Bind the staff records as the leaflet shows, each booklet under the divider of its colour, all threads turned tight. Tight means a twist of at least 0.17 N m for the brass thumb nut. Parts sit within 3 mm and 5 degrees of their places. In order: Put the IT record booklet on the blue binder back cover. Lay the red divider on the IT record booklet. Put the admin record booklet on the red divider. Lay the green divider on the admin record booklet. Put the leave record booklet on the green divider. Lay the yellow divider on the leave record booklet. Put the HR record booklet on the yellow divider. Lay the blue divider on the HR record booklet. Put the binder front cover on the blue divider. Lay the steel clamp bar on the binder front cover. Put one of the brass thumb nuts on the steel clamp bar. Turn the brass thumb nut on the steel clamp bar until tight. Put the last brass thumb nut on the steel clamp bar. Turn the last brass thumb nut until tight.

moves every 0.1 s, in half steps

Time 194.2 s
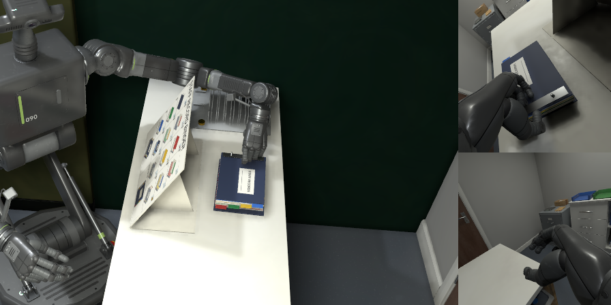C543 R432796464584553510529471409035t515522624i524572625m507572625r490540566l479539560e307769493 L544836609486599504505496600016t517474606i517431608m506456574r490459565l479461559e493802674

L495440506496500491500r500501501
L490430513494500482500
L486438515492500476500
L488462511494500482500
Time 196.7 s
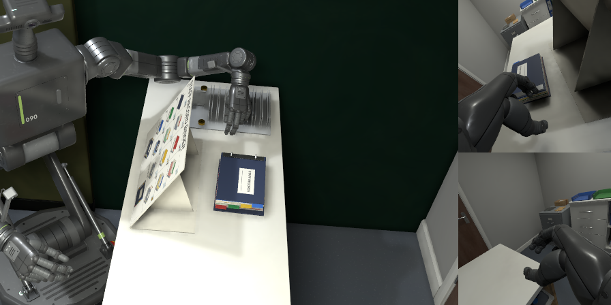C543 R432796464584553510529471409035t515522624i524572625m507572625r490540566l479539560e307769493 L528822635482597483482514598052t515487625i524420626m506419625r490460566l479461560e472814691

L422500613502458483500t500491500i500505500m500505500e366552545
L426508605522472476500t500498500i500506500m500505500e375518553
L435520593535488477500t500497500m500504500e399496548
L455536566532502486500i500503499m500502499
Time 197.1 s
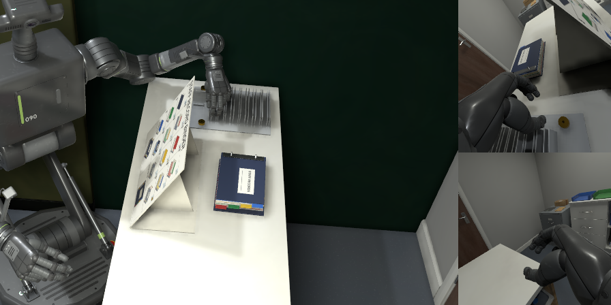C543 R431796465584553510529471409035t515522624i524572625m507572625r490540566l479539560e307769493 L515824656498600490465508593037t515480625i524428626m506428626r490460566l479461560e448820699

L476546535522506496500t501488497i500506498m500506498r500500498l500499498
L494534512t500498500i500501500m500501500r500500501l500499500
Lt500494499i500503500m500504500r500500499l500500499
Lt499505501i500497501m500498501r500500501l500500501
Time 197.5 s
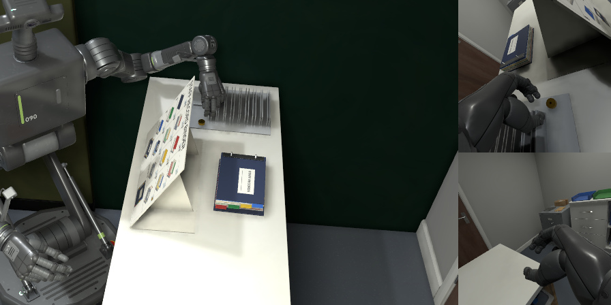C543 R431796464584553510529471409035t515522624i524572625m507572625r490540566l479539560e307769493 L512831661500600500467500594028t515474624i524431625m506431625r490460565l479461559e443820701

hold
Lt500504501
hold
L500500497
L502500496
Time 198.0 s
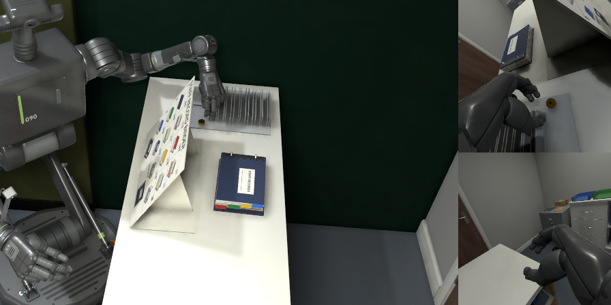C543 R431796464584553510529471409035t515522624i524572625m507572625r490540566l479539560e307769493 L512831661500600500467500594033t515477625i524429625m506430625r490460566l479461560e443820701

hold
hold
hold
L490516490
L481534482502498499500
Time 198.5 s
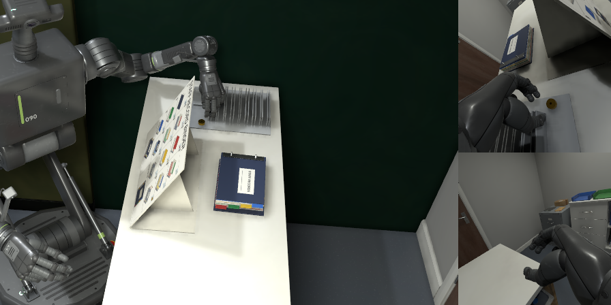C543 R431796464584553510529471409035t515522624i524572625m507572625r490540566l479539560e307769493 L511831660500600500467500594033t515477625i524429625m506430625r490460566l479461560e442820700

L480544480
L486540485
L495534494
L499526498
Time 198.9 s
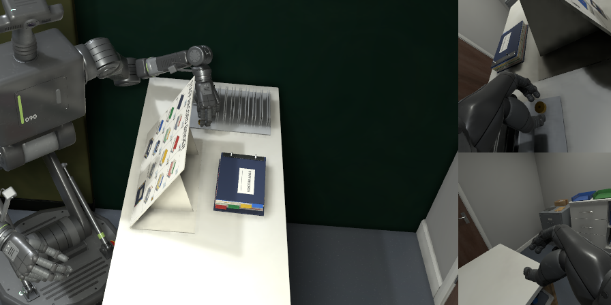C543 R431796464584553510529471409035t515522624i524572625m507572625r490540566l479539560e307769493 L509839658500600501466499594033t515477625i524429625m506429625r490460566l479461560e437824698

L500516500
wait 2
L502502499
hold
Lt500494500i500505500m500505500
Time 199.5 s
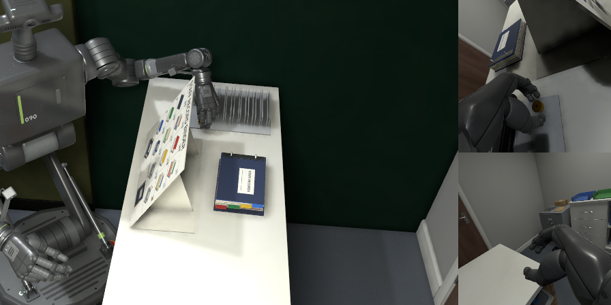C543 R431796464584553510529471409035t515522624i524572625m507572625r490540566l479539560e307769493 L508841658500600501466499594033t515477625i524429625m506429625r490460566l479461560e436824698

L502500499
Lt500493500i500505500m500505500
L502500499t500494500i500505500m500505500
L500484500t500494500i500505500m500505500
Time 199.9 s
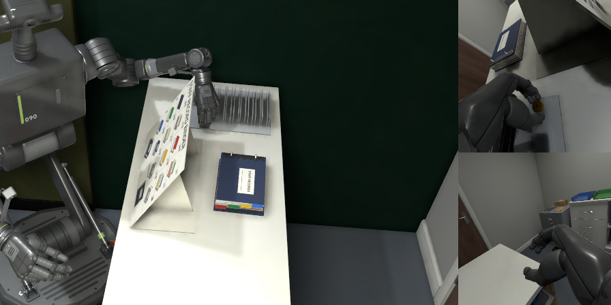C543 R431796464584553510529471409035t515522624i524572625m507572625r490540566l479539560e307769493 L509841658500600501466499594023t515473625i524435626m506435625r490460566l479461560e436824698

L499458498t501488496i499506498m500505498r500500499l500500499
L497436500t502479492i499510496m500508496r500500497l501500497
L496428498t502479492i498511496m500508496
L496442498t502483494i499510497m500507497r500500497l501499497
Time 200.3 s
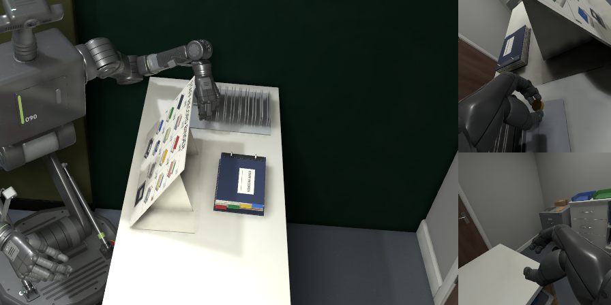C543 R431796464584553510529471409035t515522624i524572625m507572625r490540566l479539560e307769493 L508831658501600501466500594016t515468624i524436625m506438624r490460563l479461557e440822700

L499468498t502484495r500500497
Ll500500498
Li498510497r500500497l500500498
Lt502485495l500500498
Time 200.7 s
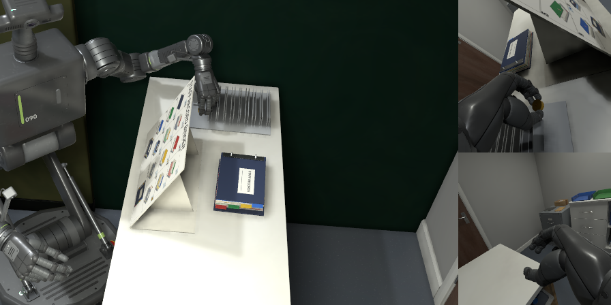C543 R431796464584553510529471409035t515522624i524572625m507572625r490540566l479539560e307769493 L508828658500600501466500594016t515468624i524437625m507438624r490460561l479460555e442820701

L500496497499500498500
L509478488494496495500t503485496m499506498r500499498l500499498
L521460472486490491500
L545452447478488494500
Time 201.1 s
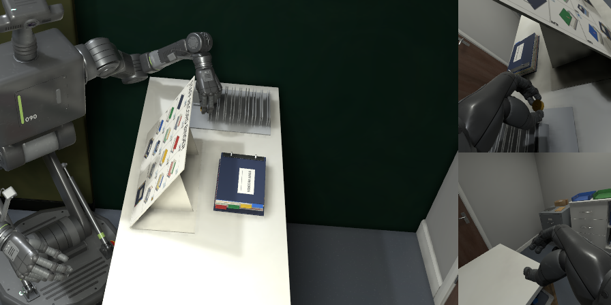C543 R431796464584553510529471409035t515522624i524572625m507572625r490540566l479539560e307769493 L510824655503600497464504593016t515469624i524437625m506439625r490459558l478459552e443821700

L568458424473490500500t502485496i498509498m500505498r499499498l500499499
L586472408473502517500t502486496i498508498
L593484401481514532500i498509497r500499499
L586496391495524534500t502485495r500498499
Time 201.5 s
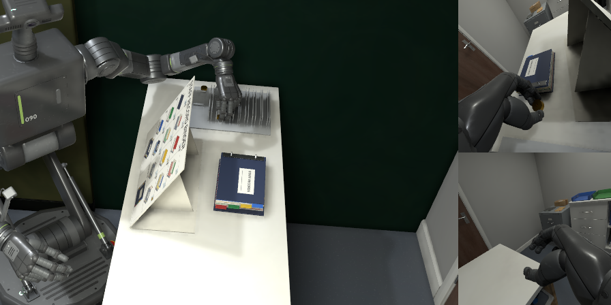C543 R431796464584553510529471409035t515522624i524572625m507572625r490540566l479539560e307769493 L526818636490598480464515592016t515469624i523437625m506439625r490458556l478458551e461816696

L574504385507522522500t502484495i499510497
L550514386519514498500
L527520393526504478500
L508528417525498469500
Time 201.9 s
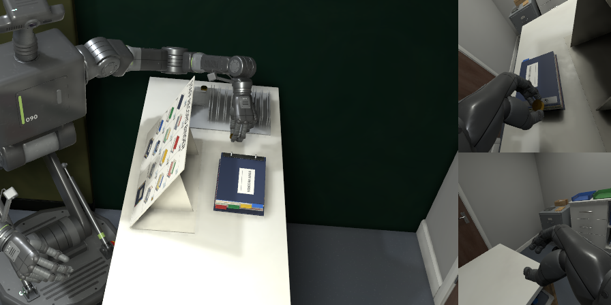C543 R432796464584553510529471409035t515522624i524572625m507572625r490540566l479539560e307769493 L535821616491599494472503596016t515469624i524437625m506439625r490457556l478458551e481802691

L499532446517496472500
L497524475
Lt502486496
Lt501491497i499507498m500503499
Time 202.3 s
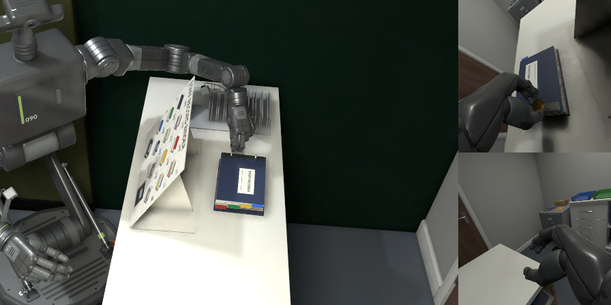C543 R432796464584553510529471409035t515522624i524572625m507572625r490540566l479539560e307769493 L536825611500600499470501595016t515469624i524437625m506439625r490457556l478458551e482800690

hold
hold
Lt501489497
Lt502487496i498508497m500504498
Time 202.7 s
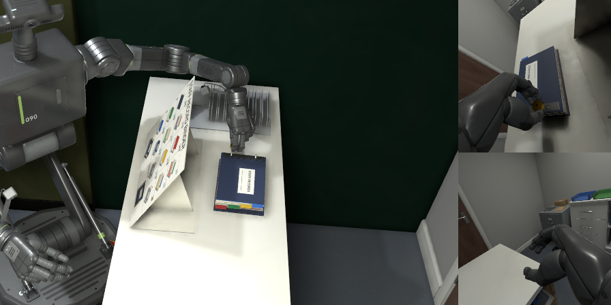C543 R431796464584553510529471409035t515522624i524572625m507572625r490540566l479539560e307769493 L536825611500600499470501596017t515469624i524437625m506439625r490457556l478458551e482800690

L498500501502500499500
Lt502486496i498509497m500505498
Lt502484496i499510497
Lt502483495m500506498
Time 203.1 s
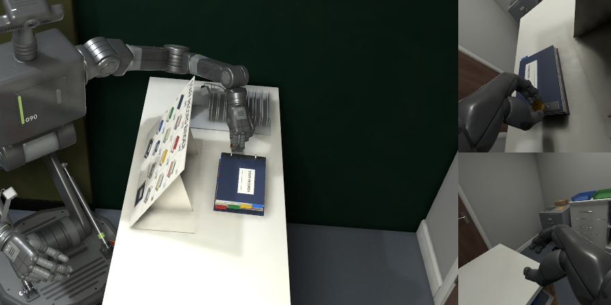C543 R431796464584553510529471409035t515522624i524572625m507572625r490540566l479539560e307769493 L536825612500600500470500596016t515469624i524437625m506439625r490457556l478458551e482800691

hold
Lt502485495
L497498500500496500500t502486496i498509497m499505498
L496500498500490500500t502487496
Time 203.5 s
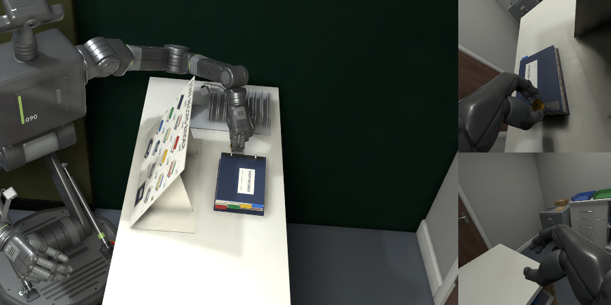C543 R431796464584553510529471409035t515522624i524572625m507572625r490540566l479539560e307769493 L535826611500600500469500595016t515469624i524437625m506439625r490457556l478458551e482800691

L493504498500484500500
L492504496500482500500
L492506496500482500500i499509498
L495508496500486500500
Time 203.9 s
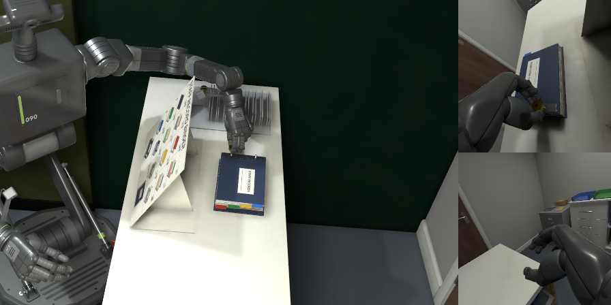C543 R431796464584553510529471409035t515522624i524572625m507572625r490540566l479539560e307769493 L534827611500600500458500591016t515469624i524437625m506439625r490457556l478458551e481802691

L496512498500490500500
L499510498
L500508500t502488497m500504499
L503502500t502489497i498508497
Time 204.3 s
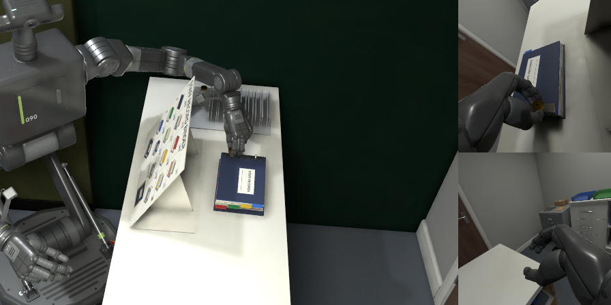C543 R431796464584553510529471409035t515522624i524572625m507572625r490540566l479539560e307769493 L534829611500600500455500590016t515469624i524437626m506439625r490457556l478458551e480803691

L502500499
L499498496t502490497m500503498
L495500496
L493498498t501489497i499508498
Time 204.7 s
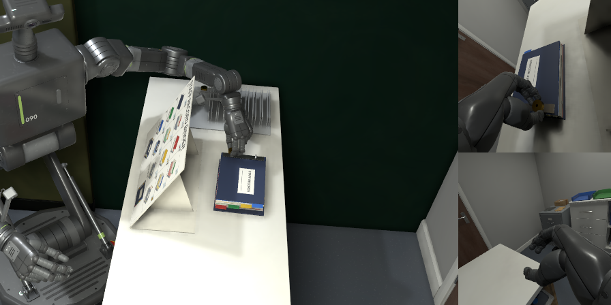C543 R431796464584553510529471409035t515522624i524572625m507572625r490540566l479539560e307769493 L534829610500600500455500590017t515470624i523437625m506439624r490457556l478458551e480803691

L494498502t501486497
L496498505t502485496i499509497m500504499
L499500506
L502500503t502487496
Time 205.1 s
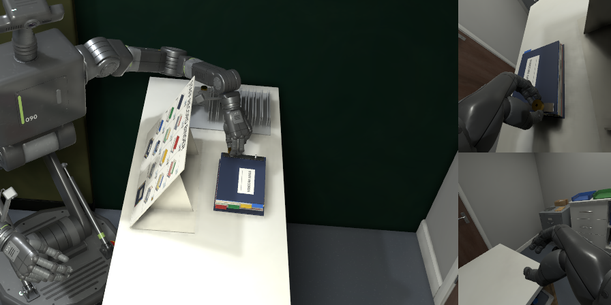C543 R431796464584553510529471409035t515522624i524572625m507572625r490540566l479539560e307769493 L534829611500600500455500590016t515469624i524437625m506439625r490457556l478458551e479804691

hold
L502500499
L500500497t502490497i499509498m500504499
L499500498i499508498
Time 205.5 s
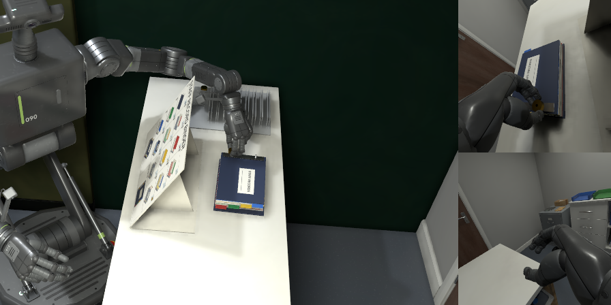C543 R431796464584553510529471409035t515522624i524572625m507572625r490540566l479539560e307769493 L534830611500600500455500590016t514469624i524437625m506439625r490457556l478458551e479803691

L497500500
Lm500503499
Lt502490498
hold
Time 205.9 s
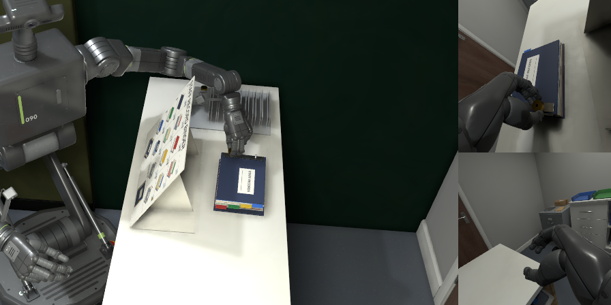C543 R431796464584553510529471409035t515522624i524572625m507572625r490540566l479539560e307769493 L534830611500600500455500590017t515470625i524437625m506439625r490457556l478458551e479804691

Lt502491498i498507498m500502499
hold
L499502498t502492498i499506498
L499504498m501501499
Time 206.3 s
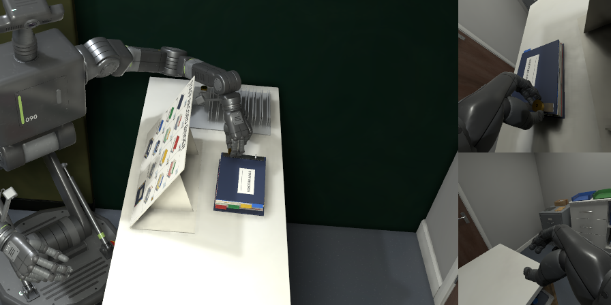C543 R431796464584553510529471409035t515522624i524572625m507572625r490540566l479539560e307769493 L534830611500600500456500590017t515470625i523437625m506439625r490457556l478458551e479804691

L500506500
L498506501500508500500
L498504501501540502500
L499502498501576502500t502491498i499507498m500503500
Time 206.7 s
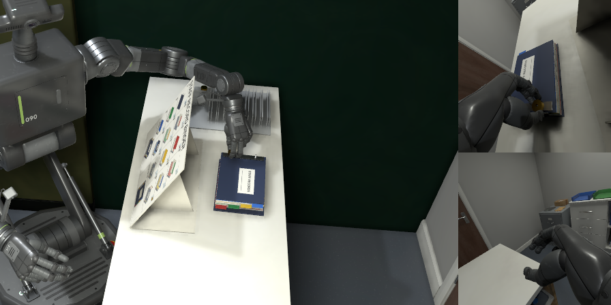C543 R431796464584553510529471409035t515522624i524572625m507572625r490540566l479539560e307769493 L534832611500600500470499595017t515469625i524436625m507438625r490457556l478458551e480803691

L499500498500600500500t502489497i498509498m499504499
L499500498499604498500t502486496i498510497m499505498
L500500500500600500500t502485495
L500500500500594500500t502486496
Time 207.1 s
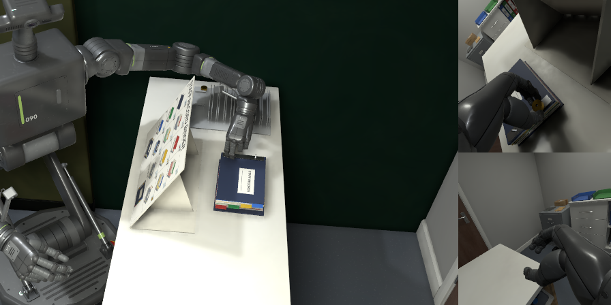C543 R431796464584553510529471409035t515522624i524572625m507572625r490540566l479539560e307769493 L534832610500600500529500596016t515469625i523437625m506439624r490457556l478458551e490794685

L500500500500592500500m500503499
L497500500500598500500
L499498498500580500500e534504428
L500498500500544500500
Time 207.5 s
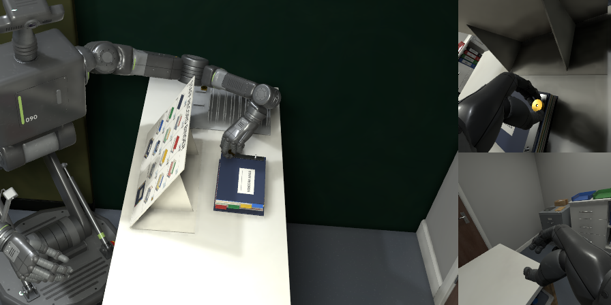C543 R432796464584553510529471409035t515522624i524572625m507572625r490540566l479539560e307769493 L534832610500600500580500560016t516469624i523437625m506439624r490457556l478458551e498796669

L498498501t501485496m500504499
hold
hold
Lt500490497i499507498m500503499
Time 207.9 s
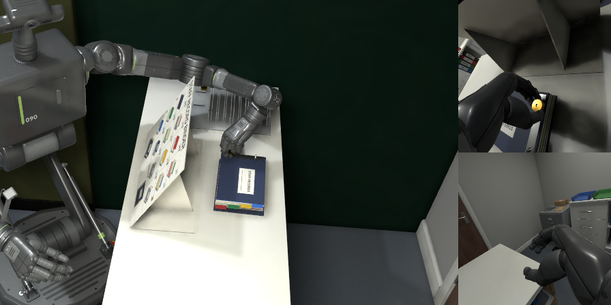C543 R432796464584553510529471409035t515522624i524572625m507572625r490540566l479539560e307769493 L534832610500600500581500558016t516469625i523437625m506439625r490457556l478458551e499795668

L498500501500492500500t500497499i500502499m500501499e498490511
L498500501500462500500t500501500i500499500m500499500e489478543
L500500503502430499500t500501500i500498500m500498500
L498498501500426500500t500502500i500498500m500498500
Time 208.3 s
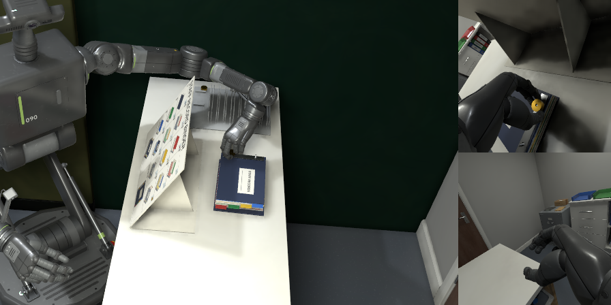C543 R432796464584553510529471409035t515522624i524572625m507572625r490540566l479539560e307769493 L534832610500600501561499579020t515471625i524435625m506437625r490457556l478458551e497791675

L498496501499442498500t501502500i500497500m500498500
L499496498497458500500t501503500i500497500m500498500
L500498500500464500500i500499500m500498500
L500498500500466500500r500501501l500500501e487450532
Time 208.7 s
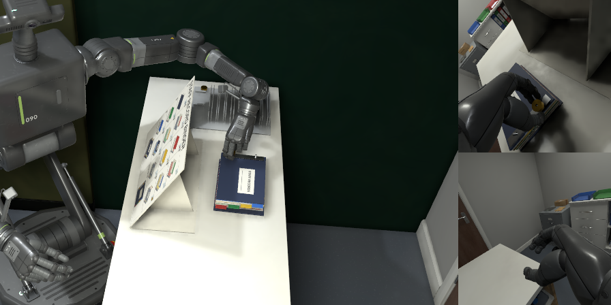C543 R432796464584553510529471409035t515522624i524572625m507572625r490540566l479539560e307769493 L534832610500600501536500593026t516474625i524432625m506434625r490457556l478458551e493782685

L499498498500466500500m500499500r500502504l501502503e485476526
L495498496500458500500t499500500m500499500l501503504e476522525
L497500500500438500500r500502506l500501504
L500500503500418500500r500500504l500500503
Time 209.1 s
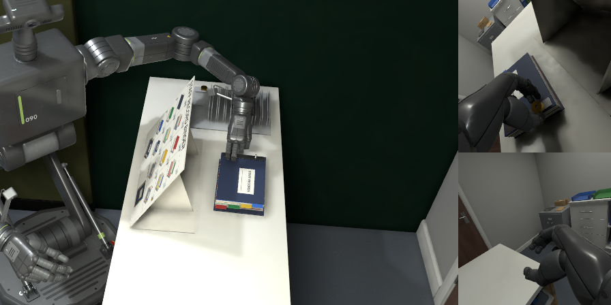C543 R431796464584553510529471409035t515522624i524572625m507572625r490540566l479539560e307769493 L534832610500600501503499600026t515474625i524433625m506433625r490460562l478460556e489784690

L501496502499404498500r500500503l500500503
L498494501499400498500r500500502
L499494498499428498500r500500502
L500496500500464500500r500500502l501500501
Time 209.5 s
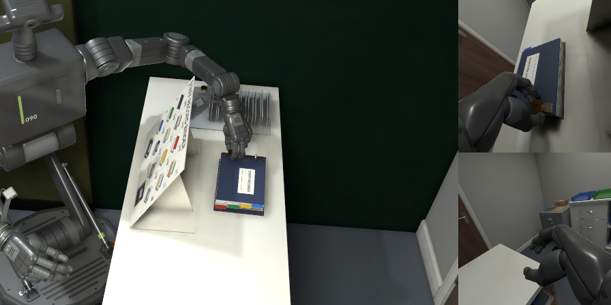C543 R431796464584553510529471409035t515522624i524572625m507572625r490540566l479539560e307769493 L534832610500600500451500587026t515474625i524433625m506433625r490459564l478460558e481793696

L502498499500490500500
Ll500500501
hold
Lr500501501
Le504480505
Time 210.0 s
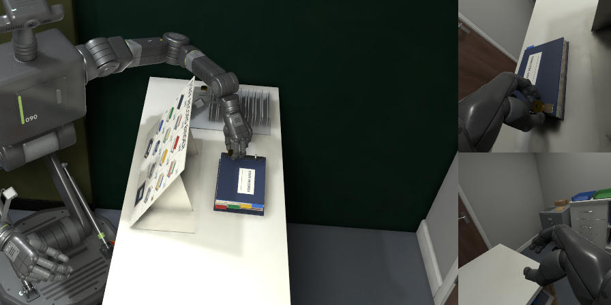C543 R431796464584553510529471409035t515522624i524572625m507572625r490540566l479539560e307769493 L534832610500600500449500586026t515474625i524433625m506433625r490460566l478460559e481793696

Le506466508
Le506458511
Le506466505
hold
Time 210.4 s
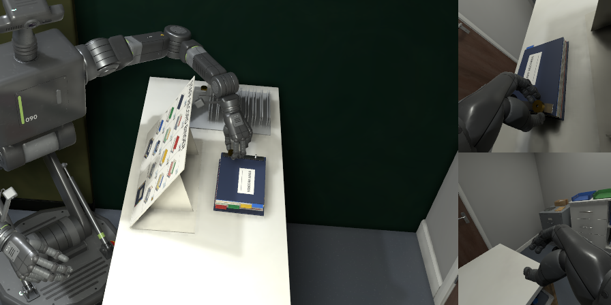C543 R431796464584553510529471409035t515522624i524572625m507572625r490540566l479539560e307769493 L534832610500600500449500586026t515474625i524433625m506433625r490460566l478460559e482786697

hold
hold
L497500500t500495500i500504500m501503500
L497500500500502500500t500494500i500505500m501504500
Lt500494500i500505500m500505500
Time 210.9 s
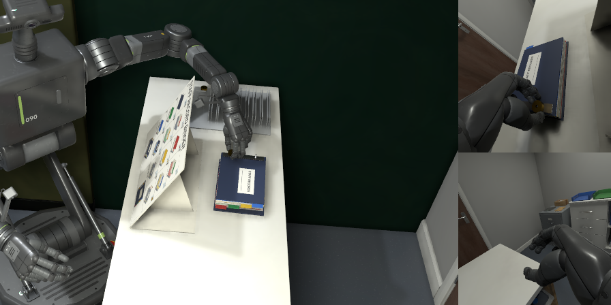C543 R431796464584553510529471409035t515522624i524572625m507572625r490540566l479539560e307769493 L534832610500600500449500586021t515472625i524436625m507436625r490460566l478460559e482786698

L497498500500510500500t500496499i500501500m500501500
L497500500500538500500t501487496i499505498m499504498r500499498l501500499
L500500500501572502500t502478492i499509497m499507496r500500497l501500497
L500500500501594502500t502480493m500508496r500500497
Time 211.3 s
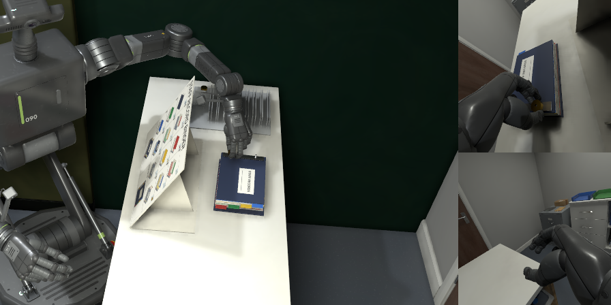C543 R431796464584553510529471409035t515522624i524572625m507572625r490540566l479539560e307769493 L534832611500600500470500595016t515469624i524437625m506437624r490460565l479460558e483784696

L499498498500600500500t502479493i498509497m500509497r500500497l501500498
L499498498499604498500t502479492i498510496m500509496r500500497l501500498
L500496500500606500500r500500497l500500498e568368414
L500496500500608500500r500500497l500500498
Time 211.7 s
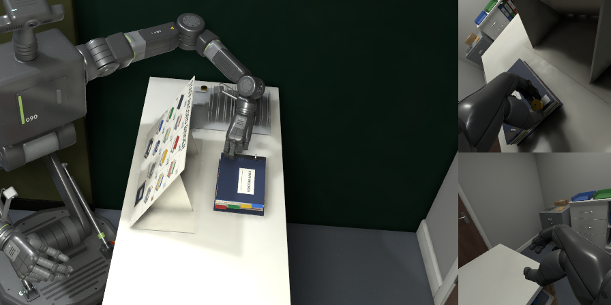C543 R432796464584553510529471409035t515522624i524572625m507572625r490540566l479539560e307769493 L534832611500600501537499593015t515467624i524437625m506437624r490460561l479460555e495766685

L499496496500612500500i498511496m500510496r500500497l500500498
L496496495497618500500t501478492i498512497l500499498
L496496495497624500500i498512496m500510496r500499498l500499498
L496496498498626501500
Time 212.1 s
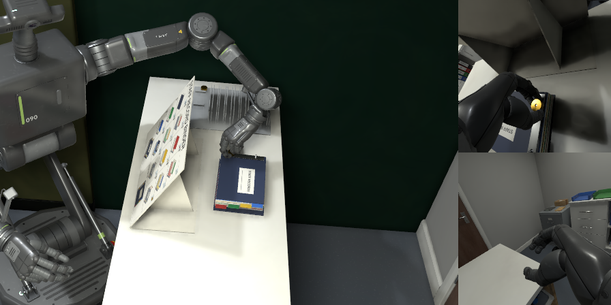C543 R432796464584553510529471409035t515522624i524572625m507572625r490540566l479539560e307769493 L534832611500600500591500541015t516468624i524438625m506438624r490460558l479459552e504754662

L496498498500626500500t501479492i498510496m500509496l500499499
L496498498500624500500t500480493i498510497m500508497r499499499l500499499
L496496498500594500500
L497496500500548500500
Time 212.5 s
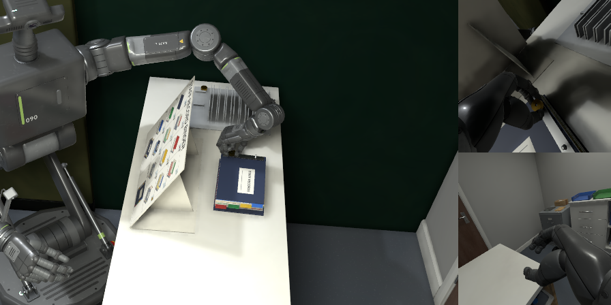C543 R432796464584553510529471409035t515522624i524572625m507572625r490540566l479539560e307769493 L534832610500600500594500466016t517468624i524437625m506438624r490459557l478458551e507752646

Lt498481493r500498499
Lt498482493
hold
Lt499488496i499507498m500505498
